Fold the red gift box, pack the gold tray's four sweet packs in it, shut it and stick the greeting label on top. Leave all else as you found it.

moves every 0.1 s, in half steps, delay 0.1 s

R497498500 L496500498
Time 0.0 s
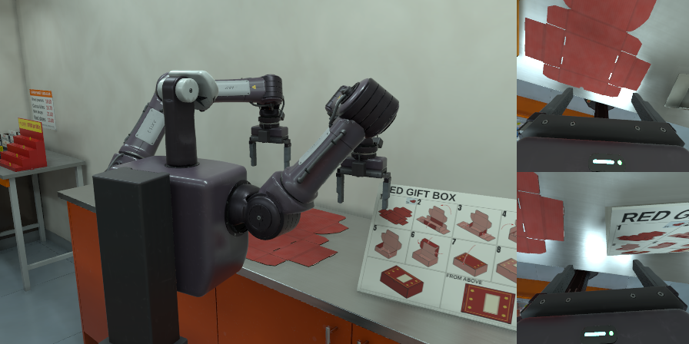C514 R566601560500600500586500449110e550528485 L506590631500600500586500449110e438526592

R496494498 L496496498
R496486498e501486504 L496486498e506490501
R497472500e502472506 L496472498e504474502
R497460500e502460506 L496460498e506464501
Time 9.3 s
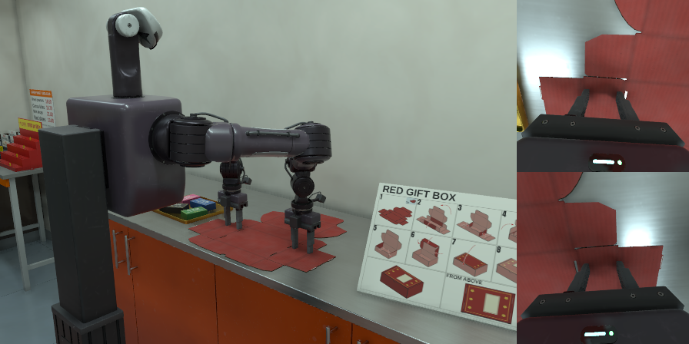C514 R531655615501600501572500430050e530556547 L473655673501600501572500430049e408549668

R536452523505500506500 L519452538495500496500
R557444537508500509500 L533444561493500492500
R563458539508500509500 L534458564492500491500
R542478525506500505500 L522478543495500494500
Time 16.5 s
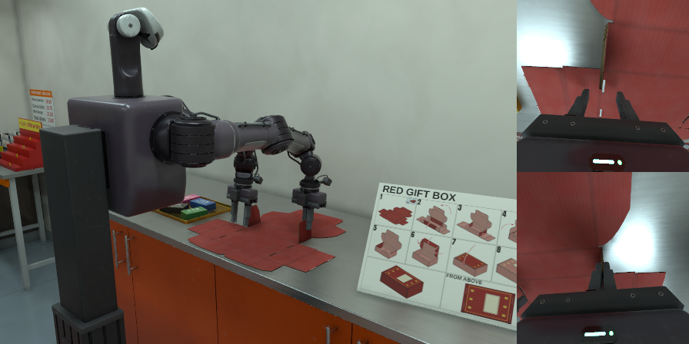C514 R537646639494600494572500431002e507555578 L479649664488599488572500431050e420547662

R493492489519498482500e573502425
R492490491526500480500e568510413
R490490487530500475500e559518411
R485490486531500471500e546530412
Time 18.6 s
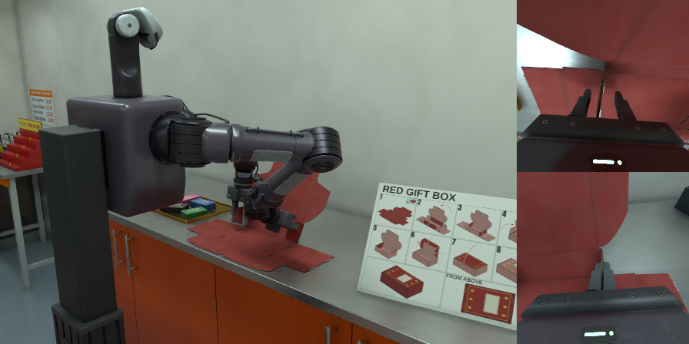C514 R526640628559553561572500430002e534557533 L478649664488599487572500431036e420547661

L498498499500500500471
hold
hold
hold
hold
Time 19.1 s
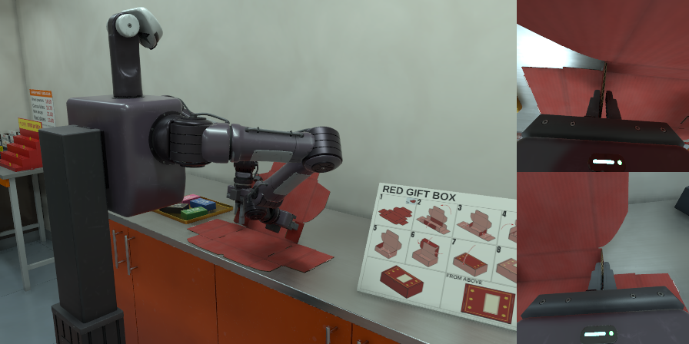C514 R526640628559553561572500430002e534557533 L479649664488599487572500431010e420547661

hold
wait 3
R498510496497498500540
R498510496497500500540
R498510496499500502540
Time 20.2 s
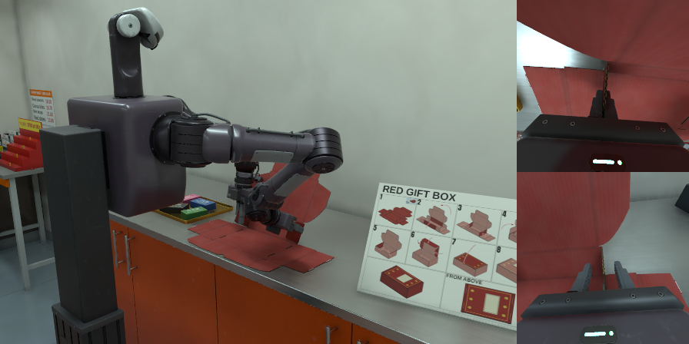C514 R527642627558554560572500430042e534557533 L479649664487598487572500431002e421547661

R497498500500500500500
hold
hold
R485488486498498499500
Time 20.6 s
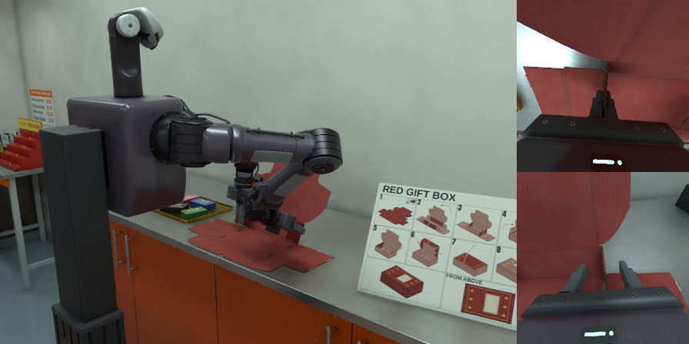C514 R526642627558554560572500430060e534558533 L479649664487598487572500431002e421547661

R457470464496492499500
R436464455487482497500
R431482469472466496500e502504468
R434500487464456495500 L493504499508500493500
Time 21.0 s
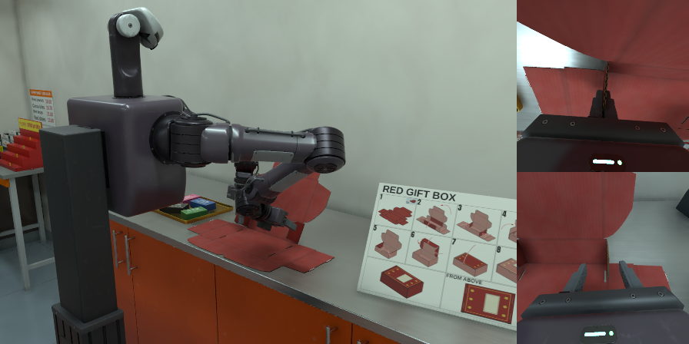C514 R517636620553558562579494439060e535556528 L478649664487598487572500431002e421547661

R436510494461452492500 L486512505520500480500
R436512494461450492500e495500526 L483518509531500471500
R434510494459450494500 L481522511534500466500
R435508492459452494500 L486524512536500467500e439524523
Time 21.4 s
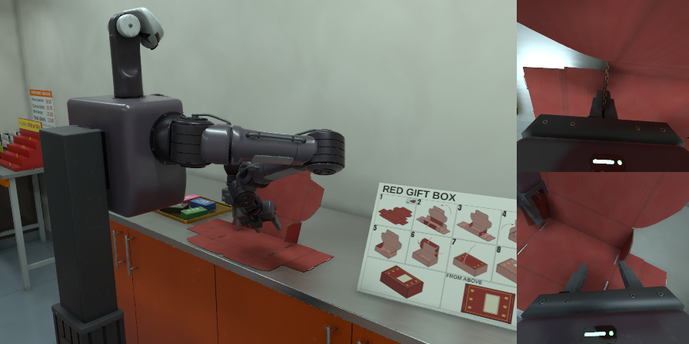C514 R503638619533574558594476476060e535557528 L477651665504600504572500430002e411546666

R439508491459454494500 L491526511533500470500
R442508490461452492500 L494526511527500475500
R443508489462452493500 L495526506515500487500
R440508489461452495500e475480574 L496524502506498495500e494528498
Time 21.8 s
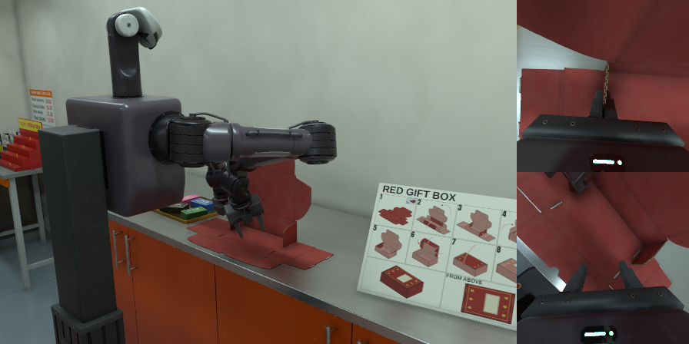C514 R489640617519588543594471519060e532555541 L476655667525593525572500430002e399550671

R443508489459452494500 L496528502e492534501
R445508490459452494500e460472581 L496530502506500495500e493532499
R445506490461452495500e451460583 Le500522497
R456504491468462495500e450458570
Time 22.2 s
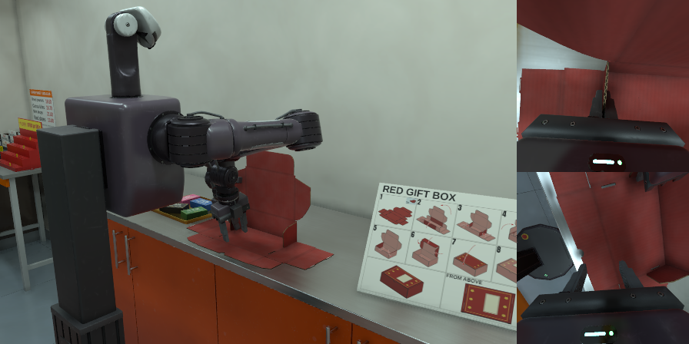C514 R477642614511597520578479559060e526550557 L476655667526593526572500430002e397553671

R478502496484480498500
hold
R503498500500500500500
hold
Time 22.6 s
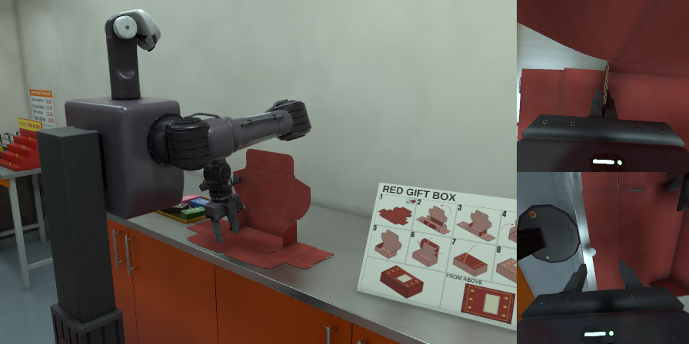C514 R472642613511599511568484571060e519544566 L476655667526593527572500430002e397553671

hold
hold
hold
R504500501
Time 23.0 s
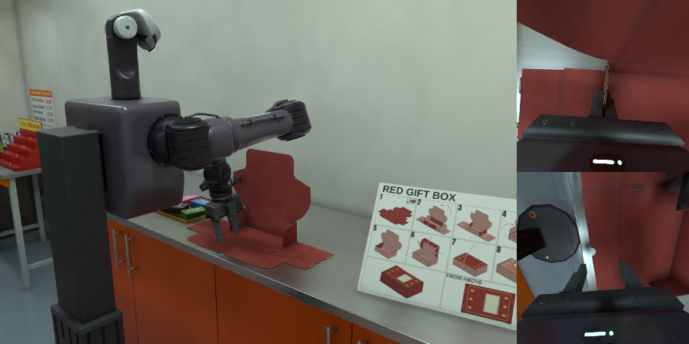C514 R472642613511599511568484571060e519544567 L476655667526593527572500430002e396553671

hold
R503500500
hold
hold
R504540501492498507500
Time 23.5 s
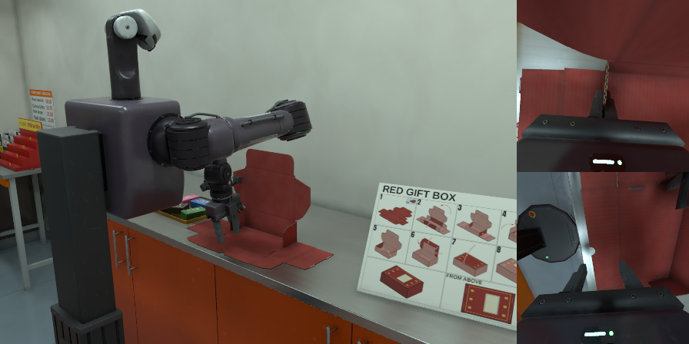C514 R473642613511599511569484571060e519544566 L476655667526593527572500430002e396553671

R507576501487498513500
R508570503491498508500
R505542504498498503500
R500520500
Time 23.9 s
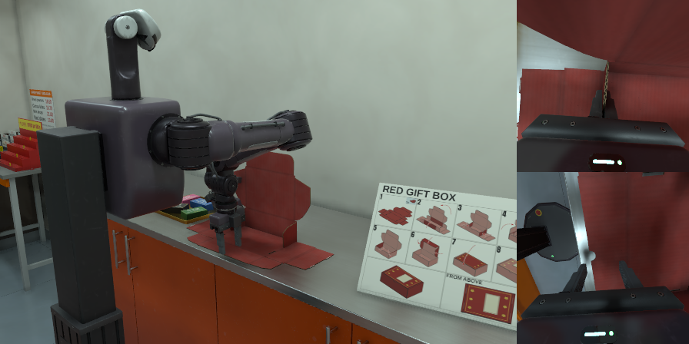C514 R474654613505600505568493573060e519552567 L476655667526593527572500430002e396553671

R502506501
R510504510
R518504516
R518502516
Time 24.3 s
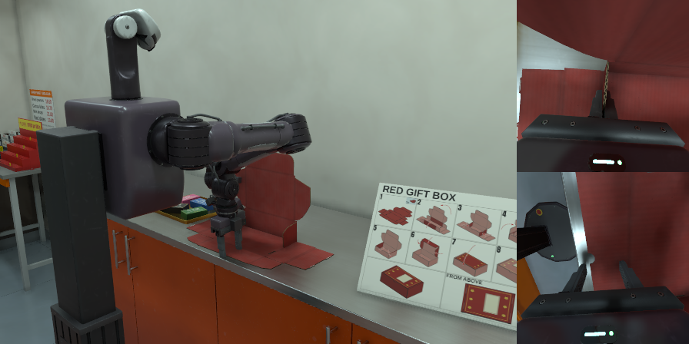C514 R474656614504600504568494573061e519553566 L476655667527592527572500430002e396553671

R513500513
R510492510509502492500
R511482511518502484500e499478504
R509472512524500478500
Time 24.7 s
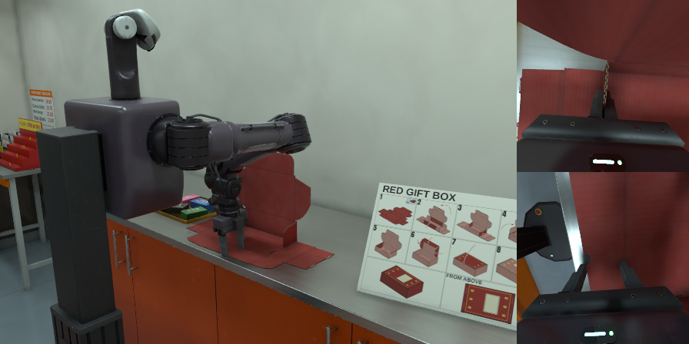C514 R476655615505600506568492573061e519553566 L476655667527592528572500431002e396553671

R507466513528500474500
R511460516532502472500
R512456520532502472500
R518456526528502476500
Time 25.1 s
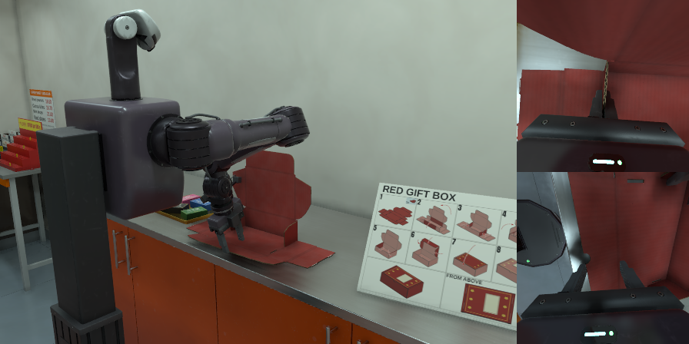C514 R477649615522595523564468570062e518548569 L476655667527592528573499431002e396554671

R524458534521502483500
R532464537514500488500
R536468538509500492500
R541476539505500496500e509482489
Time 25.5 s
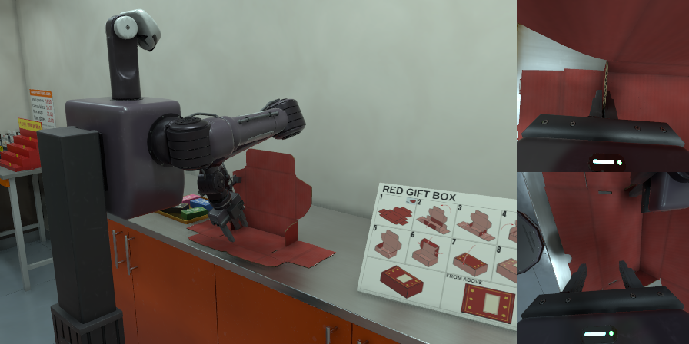C514 R482641622534586537559450563060e516543571 L476655667527592528573500432002e397554671

R542488543e510486487
R544506544498500503500
R541520545491500508500
R535532537489500511500
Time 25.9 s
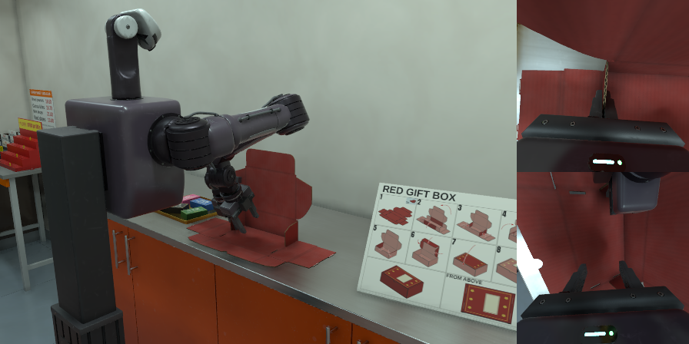C514 R491638631535586538558448563060e518541568 L476655667527592528573500432002e397553671

R528538529489500511500
R518540519486500515500
R510538510486500515500
R503528502491500508500
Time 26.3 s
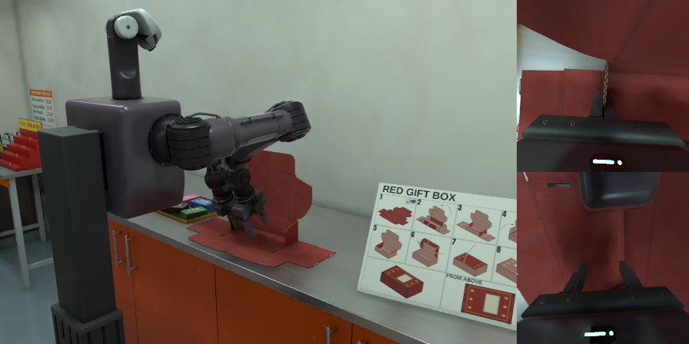C514 R497646638527592529563461567060e518546568 L476655667527592528573500432002e396553671

R500516500
R500506500
hold
hold
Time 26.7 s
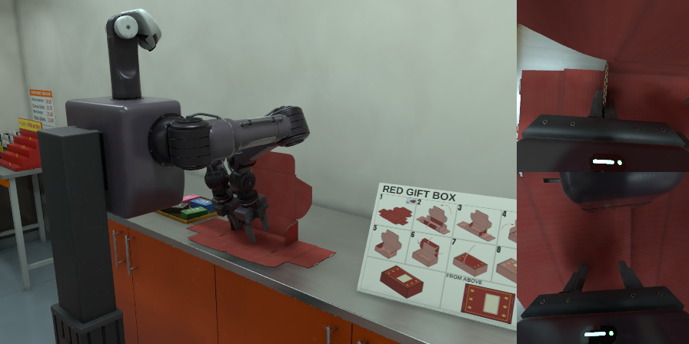C514 R497650638524594525564466569060e518548568 L476655667527592528573500432002e396553671

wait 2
R500494497
R492468491505500496500e502476497
R482440481509500492500
R465440463501500498500
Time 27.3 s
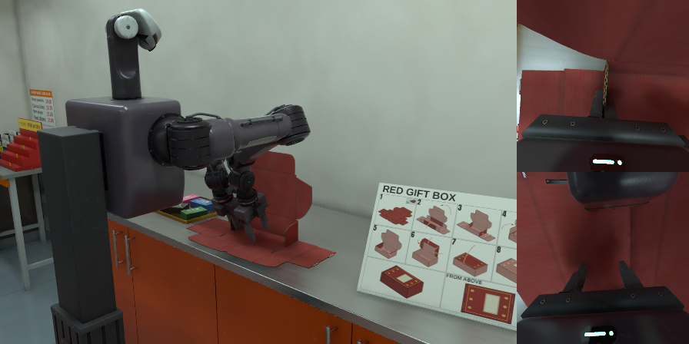C514 R497647638525593527564464568060e518546568 L476655667527592528573500432002e396553671

R454454449491500508500
R455458450480500520500
R465458460472500526500
R482472478478500518500
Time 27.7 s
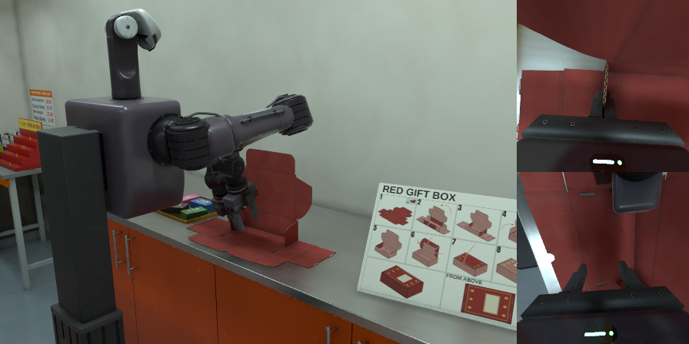C514 R488636628520596522565470570060e520540565 L476655667527592528573500432002e397553671

hold
hold
hold
hold
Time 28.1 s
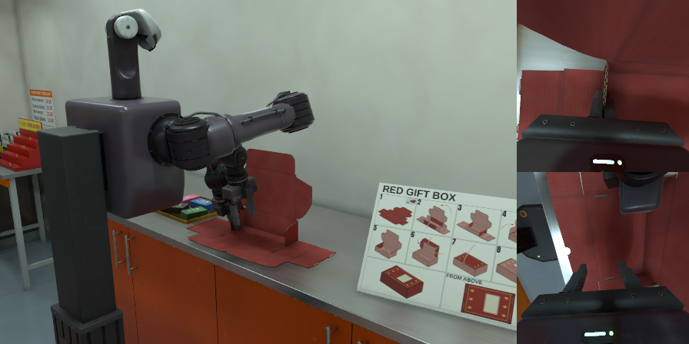C514 R485632625512598513567482572060e520538564 L476655667527592528573500432002e396553671

hold
hold
R501502498
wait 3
R475528468499498502500e504512498
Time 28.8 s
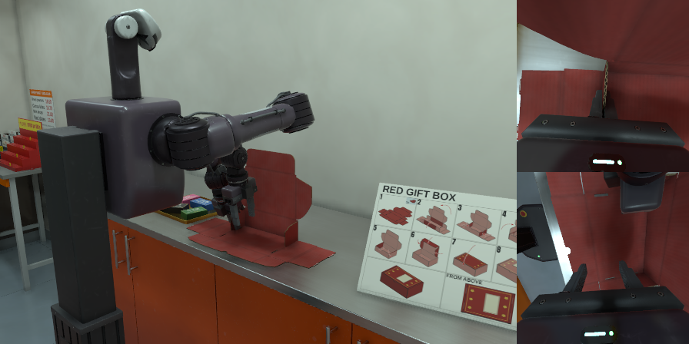C514 R485632625512598513567483572060e520539564 L476655667527592528573500432002e396553671

R451558439498496503500e502524501
R453582443492496507500
R470590464490496510500
R488578483491498508500
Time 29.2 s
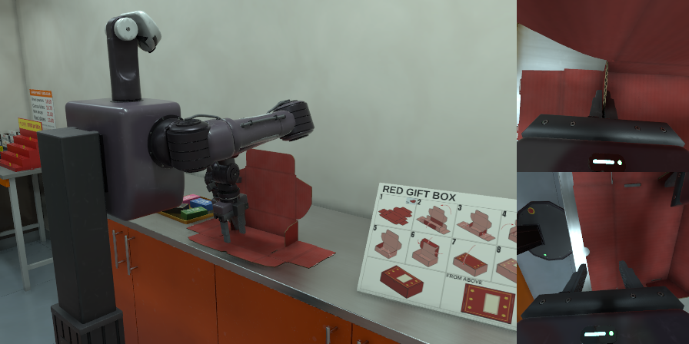C514 R477646615508599509566488574060e521544565 L476655667527592528573500432002e396554671

R498558496494500505500
R500530500498500503500
R502508501
R508506509
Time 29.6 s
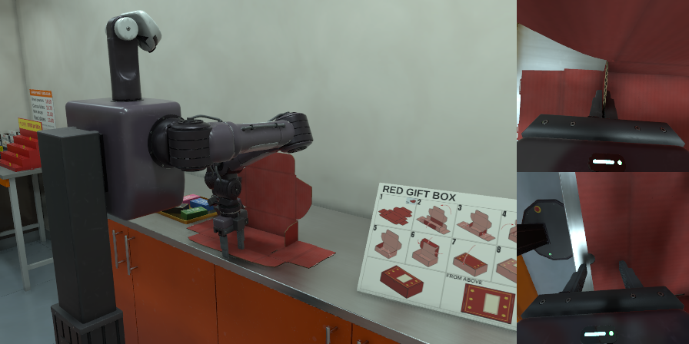C514 R476655614505600505566493575060e520552566 L476655667527592528573500432002e396554671

R515506517
R516504518
R515502514
hold
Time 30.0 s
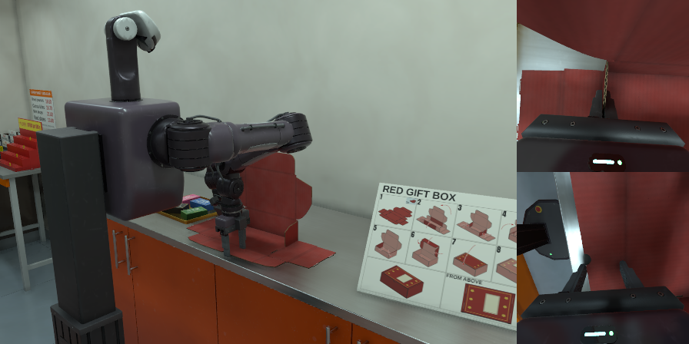C514 R477656616504600504566495575061e520552566 L476655667527592528573500432002e396554671

hold
R508498509
R508494509506500495500
R508488509513500490500
R510484510517502485500
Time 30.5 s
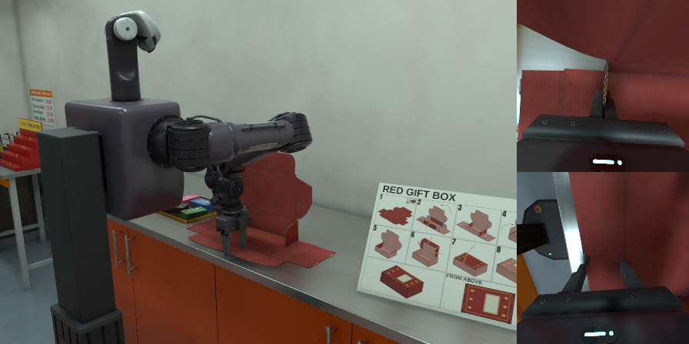C514 R478655616504600505565494575062e520552566 L476655667527592528573500432002e396554671

R510478510522502482500
R511468511528500476500e497474508
R513460515532500472500
R515458519532502472500
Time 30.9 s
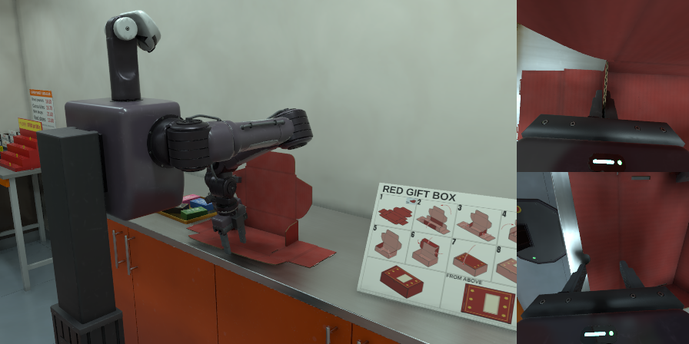C514 R478651616516597519563475573062e520549566 L476655668527592528573500432002e397554671

R520458526527502478500
R527458534521500483500
R536460545517502488500
R540466549513502490500 L493530492500506500500
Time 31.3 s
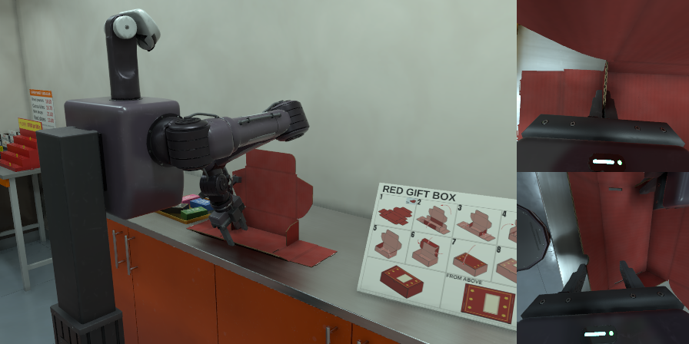C514 R481643619531589535558453567061e518544568 L476655668526592529574500433002e397554671

R545476553e503480492
R546488551
R548502550499500502500
R546518548494500505500
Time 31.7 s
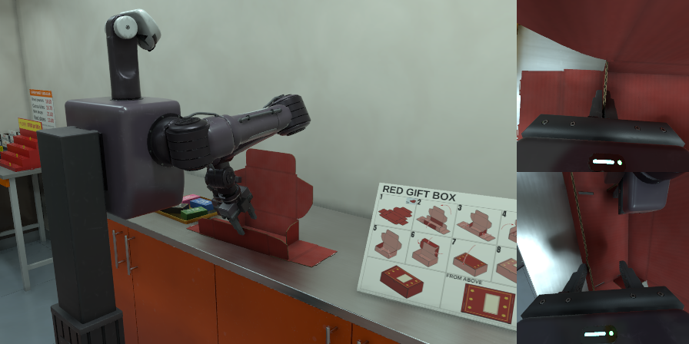C514 R489638629534586539556448565060e518541567 L476655668526592529574500433002e397554671

R541530542491500508500
R533538533489500511500
R523540523486502512500
R517542514487502510500
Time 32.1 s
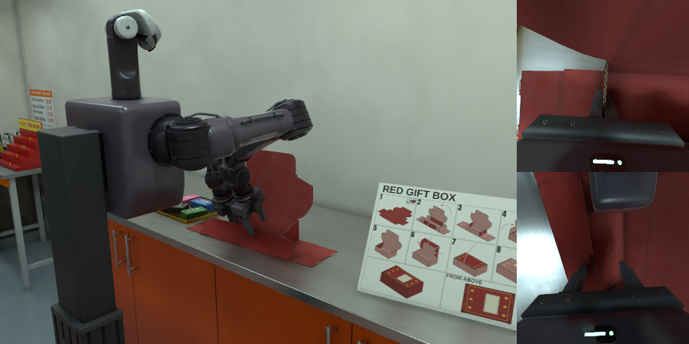C514 R496643638527591532559458568060e519544566 L476655668526592529574500433002e397554671

R516544512494502505500e490518513
R514542508e493516509
R512538507
R511536506502500497500
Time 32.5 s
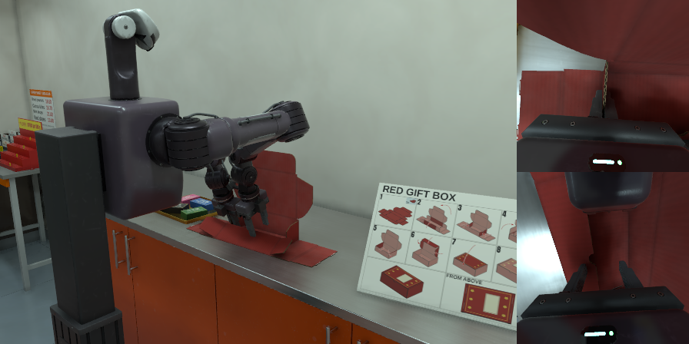C514 R497646639521595525562468571059e518545568 L476655668526592529574500433002e397554671

hold
hold
hold
R506516499504502495500
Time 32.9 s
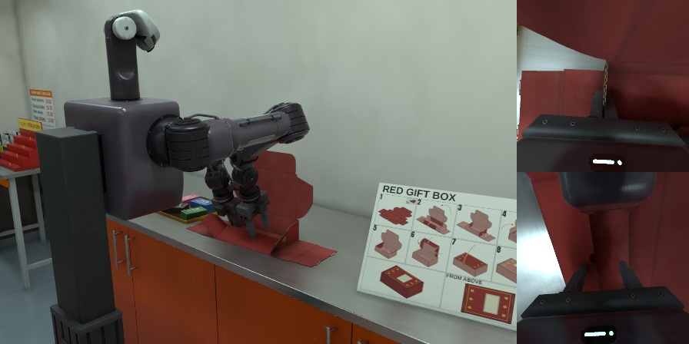C514 R498648639521595525562468572059e518546568 L476655668526592529574500433002e397554671

R497484490509502492500
R486454479511500489500
R468446460504500495500
R455450444492500507500
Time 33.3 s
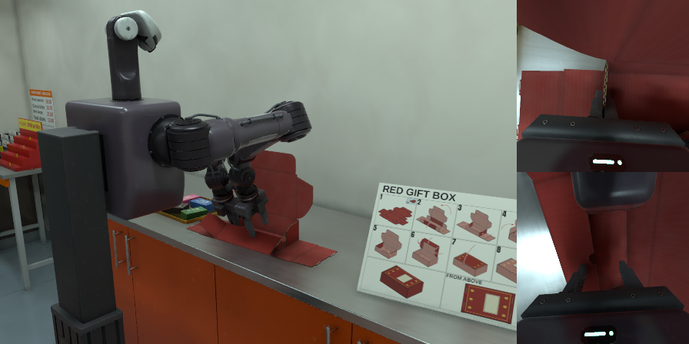C514 R497644638525593528561463570060e519544566 L476655668526592529574500433002e397554671

R457454448479500517500e504470488
R468456460472500524500
R482470478479500517500
hold
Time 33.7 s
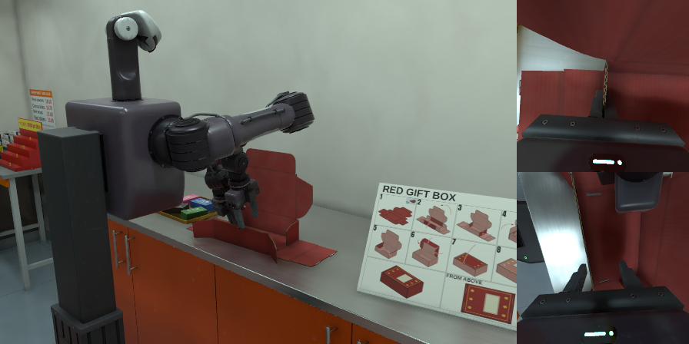C514 R488634627514598516564478574060e520538564 L476655668527592529574500433002e396554671

hold
hold
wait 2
R500498497
hold
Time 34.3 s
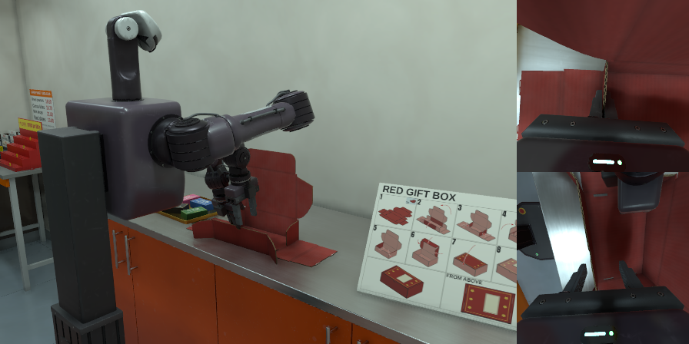C514 R487632626512598513565483574060e520538563 L476655668526592529574500433002e396554671

hold
hold
R514500455504526505460
R529500411507550508460
R536502391507558508460e550506410
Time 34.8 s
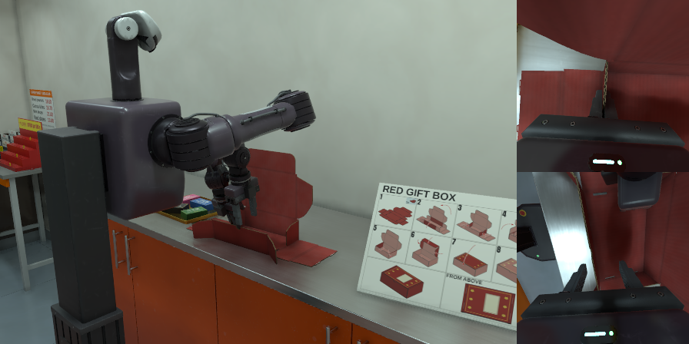C514 R488632623511598513571483569060e523538560 L476655668527592528574499433002e396554671

R535502393507558508500e537484410
R533500396505560509500e531484402
R531504398507558508460e527502394
R530522409509552505500
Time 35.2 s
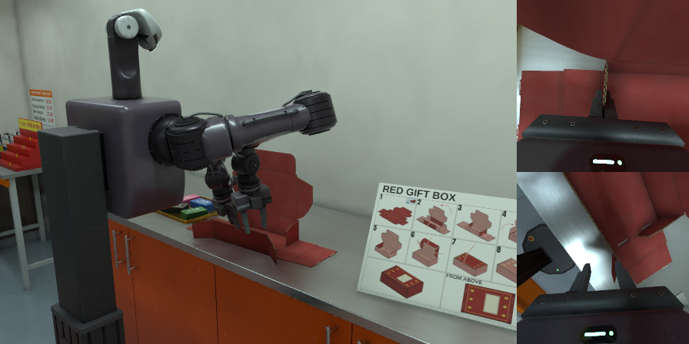C514 R496632599511598514594485530037e532537539 L476655668526592529574500432002e396554671

R527544430512542501500
R520574465514524495500
R519590505514508488500
R537572544513500487500
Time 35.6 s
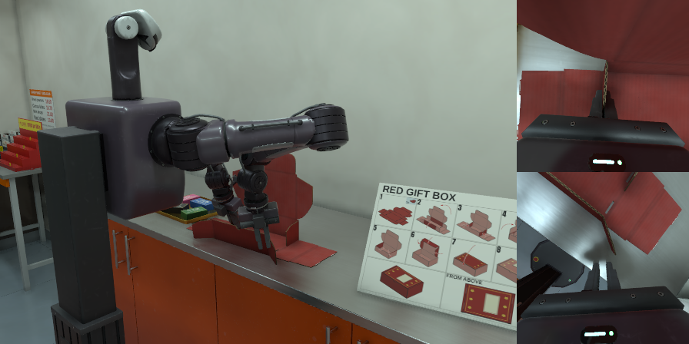C514 R501642584515597519599485499012e535544521 L476655668526592529574500432002e396554671

R556544571512498494500
R561522575513498510500
R557508570512494527500
R543498572507492541500
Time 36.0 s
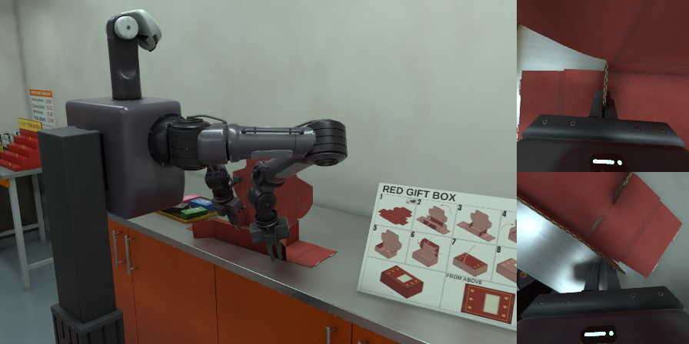C514 R512653596517595527598483497012e536551522 L476655668527592529574500432002e397554671

R522492576496492548500e498498544
R497490579475494539500e490490614
R474488579460494522500
R444492565458496505500
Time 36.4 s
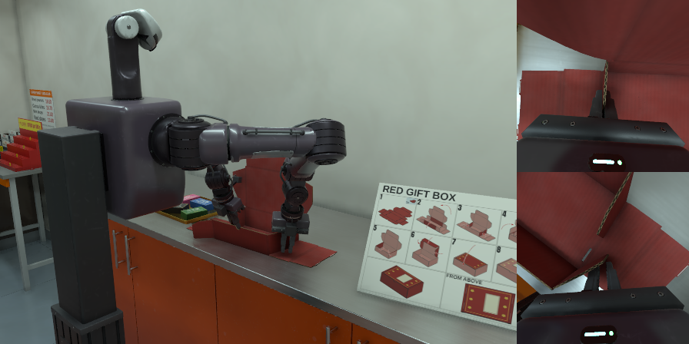C514 R517653611487597522599513501012e535551531 L476655668526592529574500432002e396554671

R422498545462498493500
R417506516465498493500
R425506495470498497500
R456504491483498499500
